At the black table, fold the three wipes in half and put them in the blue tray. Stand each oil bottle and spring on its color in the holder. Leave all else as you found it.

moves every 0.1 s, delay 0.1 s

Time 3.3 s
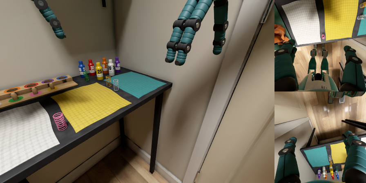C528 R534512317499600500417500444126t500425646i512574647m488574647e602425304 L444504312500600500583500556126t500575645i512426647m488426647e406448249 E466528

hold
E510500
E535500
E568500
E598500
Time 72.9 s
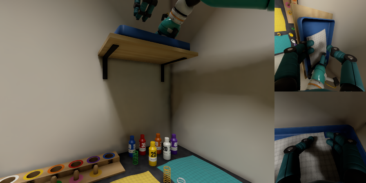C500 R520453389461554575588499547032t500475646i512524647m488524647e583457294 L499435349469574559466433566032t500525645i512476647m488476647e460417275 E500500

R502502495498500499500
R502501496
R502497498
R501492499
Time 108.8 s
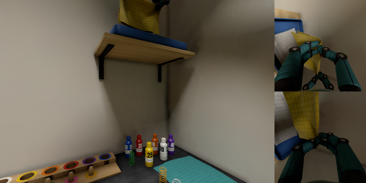C501 R521411373458547578478412541000t500495642i512505644m488506645e580436286 L490411356458547578477412541000t500498639i512489645m488491645e461414269 E500500

hold
hold
hold
hold
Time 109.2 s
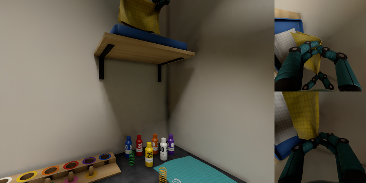C501 R521411373458547578478412541000t500495642i512505644m488506645e580436286 L490411356458547578477412541000t500498639i512489645m488491645e461414269 E500500

hold
hold
hold
hold
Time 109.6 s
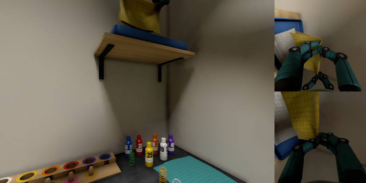C501 R521411373458547578478412541000t500495642i512505644m488506645e580436286 L490411356458547578477412541000t500498639i512489645m488491645e461414269 E500500

hold
hold
hold
hold
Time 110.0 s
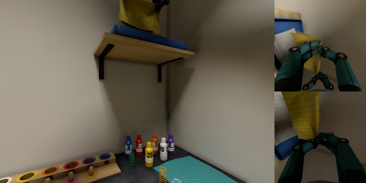C501 R521411373458547578478412541000t500495642i512505644m488506645e580436286 L490411356458547578477412541000t500498639i512489645m488491645e461414269 E500500

R499500502 L499500502
R497500505 L497500505
R496501507 L496502507
R496502508501500500500 L496503508501500501500
R495503509 L495503509
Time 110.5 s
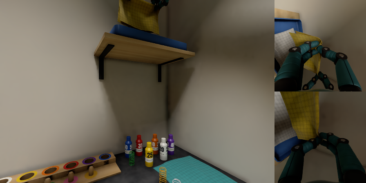C501 R520412375458547577478412542000t500495642i512505644m488506645e578436287 L489411358458547578477412541000t500498639i512489645m488491645e461414269 E500500

R495504510501500501500 L495503509
R494504510 L494504510501500500500
R494505511 L494505511
R493505511501500500500 L494506511501500501500
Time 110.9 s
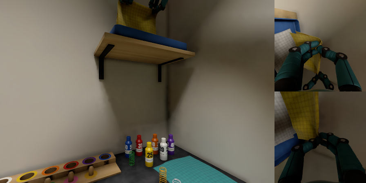C501 R518413379457546578478411540000t500495642i512505644m488506645e574437288 L487413362458546578478411540000t500498639i512489645m488491645e460416271 E500500

R494506511502500501500 L494507511
R495508511 L494508511501500500500
R495508511 L494508511
R493510512 L494510511
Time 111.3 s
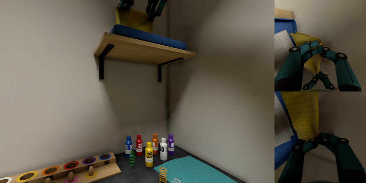C501 R515417387456544578479410539000t500495642i512505644m488506645e572439293 L484417370456544578478410539000t500498639i512489645m488491645e460418276 E500500

R493513512500500499500 L494513512
R495515511 L494515511499500500500
R495515509499500500500 L495515509
R497515506 L497515506499500500500
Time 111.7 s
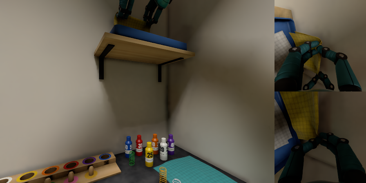C501 R512422392457545578478411539000t500495642i512505644m488506645e568441294 L482422375457545578478411539000t500498639i512489645m488491645e458421278 E500500

R498513503498500499500 L499513503498500499500
R500512501497500498500 L500512501497500498500
R500512499497500498500 L500512499497500498500
R500511498497500498500 L500511498497500498500
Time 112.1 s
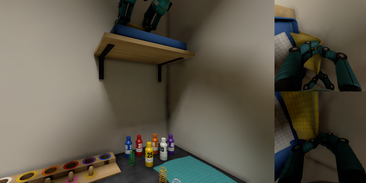C501 R511427390458548577477412542000t500495642i512505644m488506645e566442292 L481427374458548577477412542000t500498639i512489645m488491645e455422278 E500500

R501508498496500498500 L501508498496500498500
R502506495496500498500 L503506496496500498500
R504506493496500498500 L504505493496500498500
R505506493496500498500 L504505492496500498500
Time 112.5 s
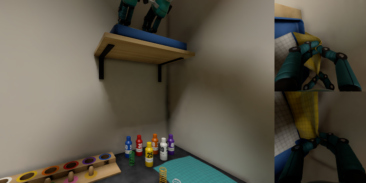C501 R512431389459553575475415546000t500495642i512505644m488506645e566443292 L481431373459553575475415546000t500498640i512489645m488491645e455423278 E500500

R504505493496500498500 L504505492496500498500
R504505493496500498500 L503505493496500498500
R504504493496500498500 L503505494497500498500
R504504494497500498500 L503504494497500498500
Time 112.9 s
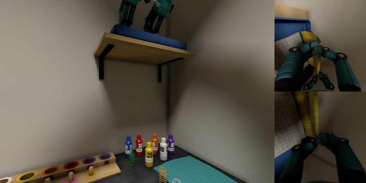C501 R514434386461558571472419551000t500495642i512505644m488506645e568443292 L483434369461558571472419551000t500498640i512489645m488491645e454422278 E500500

R503504494497500499500 L503504494497500499500
R502504495497500499500 L503503495497500499500
R502503496 L503503496498500499500
R501501498
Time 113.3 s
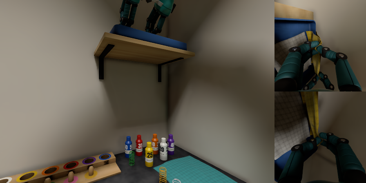C501 R515436383462563568470422555000t500495642i512505644m488506645e569443292 L484436367463562569470422555000t500498640i512489645m488491645e454422278 E500500

hold
hold
hold
hold
R500498501 L500498500
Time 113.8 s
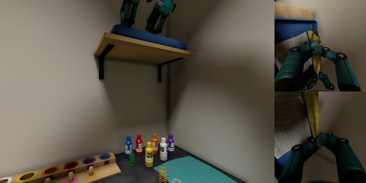C501 R515436383463563568470422555000t500495642i512505644m488506645e570443291 L485436366463563568470422555000t500498640i512489645m488491645e454422278 E500500

R499495501501500500500 L499496501501500500500
R499493501 L499493502502500501500
R499492502502500501500 L499491502
R499490502502500502500 L500490501502500501500
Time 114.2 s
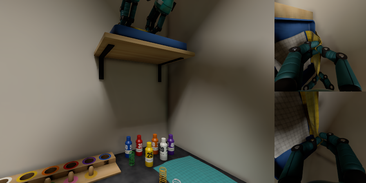C501 R515434383462562569470422554000t500495642i512505644m488506645e568442291 L484434367462561569471421554000t500498640i512489645m488491645e455422278 E500500

R499489502502500501500 L499489501502500501500
R499488501503500501500 L499489501503500502500
R500488500503501501500 L499488501
R501488500502501501500 L500488501502500501500
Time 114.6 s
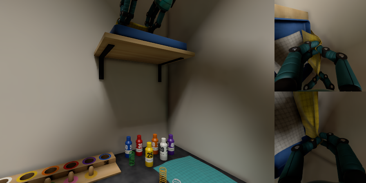C501 R515429384461558571472419551000t500495642i512505644m488506645e567440291 L484429367461558571472419551000t500498640i512489645m488491645e456421277 E500500

R501488500502500501500 L501487500503500501500
R500488499503500502500 L501488499503500501500
R501488498 L501489498502500501500
R502490498502500501500 L501490498502500501500
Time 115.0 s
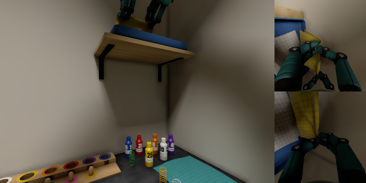C501 R515424384460555573474417548000t500495642i512505644m488506645e566438290 L484423367460555573473417548000t500498640i512489645m488491645e459420276 E500500

R501491498e502493496 L501491498502500501500
R501493499501500501500 L501493498
R501494498 L501494498501500501500
R500497499
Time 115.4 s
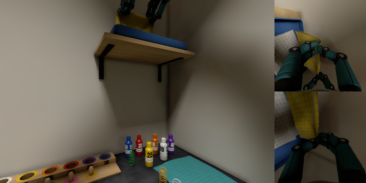C501 R515420383460553574475415547000t500495642i512505644m488506645e567436288 L484420366460553574474415547000t500498640i512489645m488491645e460419274 E500500

hold
L500500500
hold
hold
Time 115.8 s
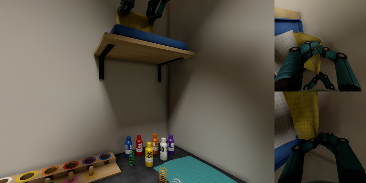C501 R515419383460553574475415547000t500495642i512505644m488506645e567435288 L485419366459553574475415546000t500498640i512489645m488491645e461419274 E500500

hold
hold
hold
hold
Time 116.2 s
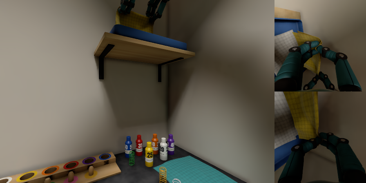C501 R515419383460553574475415547000t500495642i512505644m488506644e567435288 L485419366459553575475415546000t500498640i512489645m488491645e461419274 E500500

hold
hold
hold
hold
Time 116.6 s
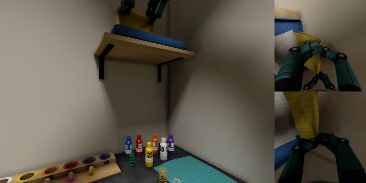C501 R515419383460553574475415547000t500495642i512505644m488506644e567435288 L485419366459553575475415546000t500498640i512489645m488491645e461419274 E500500

hold
hold
hold
hold
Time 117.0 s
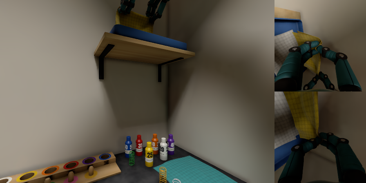C501 R515419383460553574475415547000t500495642i512505644m488506644e567435288 L485419366459553575475415546000t500498640i512489645m488491645e461419274 E500500

hold
R500502500 L500501500499500500500
R500503500 L500503500499500499500
R500504501499500499500 L500505501499500499500
R500505501498500499500 L499505501499500499500
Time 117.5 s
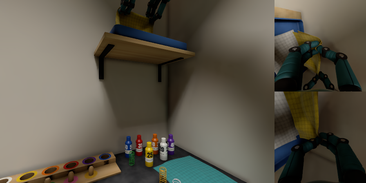C501 R515420383460553574475415547000t500495642i512505644m488506644e567436289 L485420366460554574474416547000t500498640i512489645m488491645e461419274 E500500

R499506501498500499500 L499506501498500499500
R499507502498500499500 L499506502498500499500
R499507502498500499500 L499507502498500499500
R499507502498500499500 L499507503498500499500
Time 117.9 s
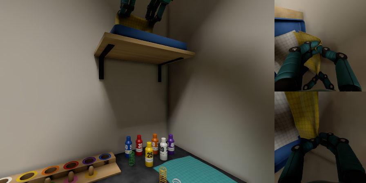C501 R515423384460556573473417550000t500495642i512505644m488506644e566436289 L484423367460556573473417549000t500498640i512489645m488491645e460420275 E500500

R498507503498500499500 L498507504498500499500
R497507505498500499500 L498508505498500499500
R496507507 L496508506
R496508508 L495507508
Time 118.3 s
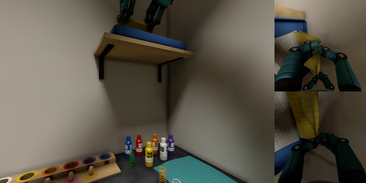C501 R514426385461559571472419552000t500495642i512505644m488506644e562436289 L483426369461559571472419552000t500498640i512489645m488491645e460421276 E500500

R496508507 L496507507
R498507505 L498508505
R499507502 L499507502499500500500
R500507499499500499500 L500506499
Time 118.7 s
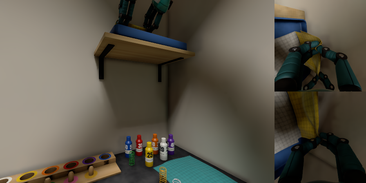C501 R513429388461559571472419552000t500495642i512505644m488506644e560437290 L482429371461559571472419552000t500498640i512489645m488491645e459423278 E500500

R502505497498500498500 L502505496498500499500
R503503495497500499500 L503504494497500498500
R504502492497500499500 L504502492497500498500
R506502490497500498500 L505502490497500499500
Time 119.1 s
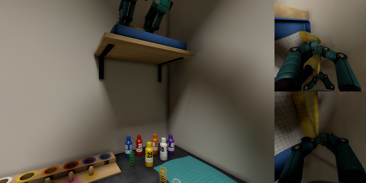C501 R513432386462562569470422555000t500495642i512505644m488506644e561438290 L483432369462562569470422555000t500498640i512489645m488491645e458423278 E500500

R506502490497500498500 L505502490497500499500
R505503491497500499500 L505502491497500498500
R504504492497500499500 L504503493497500498500
R504504493497500498500 L504504493497500499500
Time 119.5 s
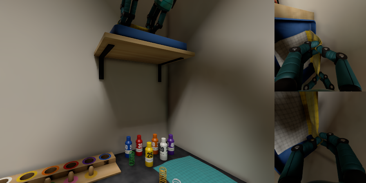C501 R516433382464566566469425558000t500495642i512505644m488506644e565438290 L485433365464566566468425558000t500498640i512489645m488491645e457422278 E500500

R504504494497500498500 L503504494498500499500
R503503494498500499500 L503503494498500499500
R502503495498500499500 L502503495498500499500
R502502497 L502503496498500499500
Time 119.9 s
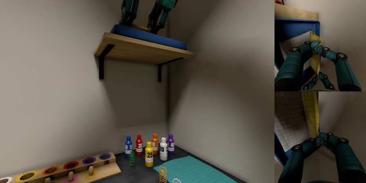C501 R517434379466569564467427560000t500495642i512505644m488506644e568439290 L486434362465569564467427560000t500498640i512489645m488491645e457422277 E500500

R501501498 L501502498
hold
hold
hold
hold
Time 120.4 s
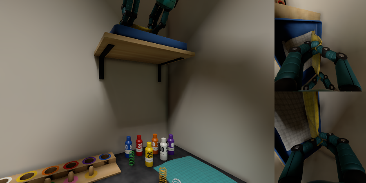C501 R518435378466569563467428561000t500495642i512505644m488506644e569439290 L487435362465570563467428561000t500499640i512489645m488491645e457422277 E500500

hold
R500498500 L500498500
R500495500 L500495500501500500500
R500493500 L500493500
R499492500501500501500 L500492500501500500500
R499493500 L500493500501500501500
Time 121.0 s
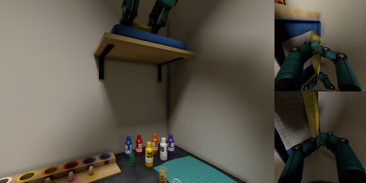C501 R518433378466569563467428561000t500495642i512505644m488506644e567438290 L487433362465569563467428561000t500499640i512489645m488491645e457421277 E500500

R501495500 L500494500
R500497500
R500499500501500500500
hold
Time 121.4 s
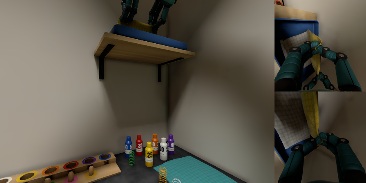C501 R518431378465569564467427560000t500495642i512505644m488506644e566437289 L487431362465568564467427560000t500498640i512489645m488491645e459421276 E500500

hold
hold
hold
R500502500 L500502500
R500505500499500500500 L500505500
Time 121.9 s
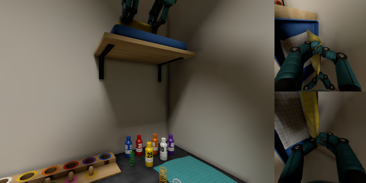C501 R518431378465568564467427560000t500495642i512505644m488506644e567437289 L487431362465568564467427560000t500498640i512489645m488491645e459421276 E500500

R500508500 L500508500499500499500
R499510500499500499500 L499509500
R500511500498500499500 L500511500498500499500
R501511499498500499500 L501512499498500499500
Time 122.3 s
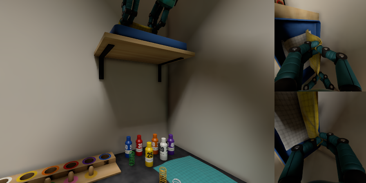C501 R518434379466569564467428561000t500495642i512505644m488506644e568439290 L487434362465569564467428561000t500499640i512489645m488491645e457421277 E500500

R502512496498500499500 L502512496497500499500
R504512494497500498500 L503511494497500499500
R504511493497500498500 L504511493497500498500
R504510492496500498500 L503510492497500498500
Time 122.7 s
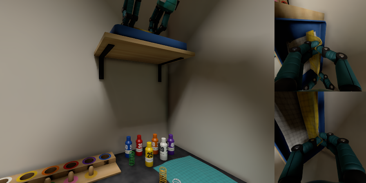C501 R519439377467572561466431563000t500495642i512505644m488506644e571441291 L488439360466572561466431563000t500499640i512489645m488491645e455422278 E500500

R504509492496500498500 L504509492496500498500
R505507492496500498500 L505507492496500498500
R505506492496500498500 L505506492496500498500
R504505492497500499500 L504505492497500498500
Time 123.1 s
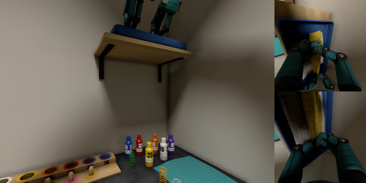C501 R521444376469576557463435567000t500495642i512505644m488506644e574444294 L490443359468576557463435566000t500499640i512489645m488491645e454423281 E500500

R503504493498500499500e506499499 L503504493497500499500
R503503495498500499500e506498497 L502503495
R502501497 L501501497499500499500
hold
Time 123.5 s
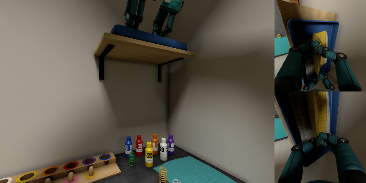C501 R522445370471579554463438569000t500495642i512505644m488506644e576443290 L491445354470579554463438569000t500499640i512489645m488491645e453422279 E500500

L500499500
hold
hold
hold
R500500498499500500500 L501500498
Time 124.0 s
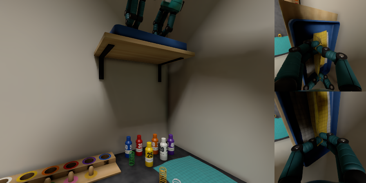C501 R522445370471579554462439569000t500495642i512505644m488506644e576443290 L491445353471579554462439569000t500499640i512489645m488491645e453422279 E500500

R501500497499500499500 L502500496499500500500
R503499495498500499500 L503499495498500499500
R504499494498500499500 L503499494497500499500
R504499493498500499500 L503499493497500499500
